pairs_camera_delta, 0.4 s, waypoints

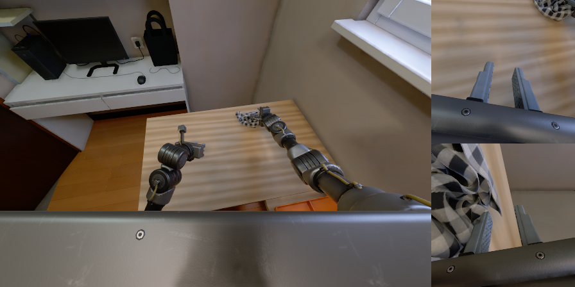R 283 -205 934, -5 -47 88, -8 -88 -48, 34. L -74 7 662, 30 -17 94, 95 17 -27, 28. Base. Head 0 58. Camera 744, 0 -53 -85

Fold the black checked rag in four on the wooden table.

R: position x=-3 y=-9 z=+16 | base forward=+0 left=+0 turn_left=+0.0
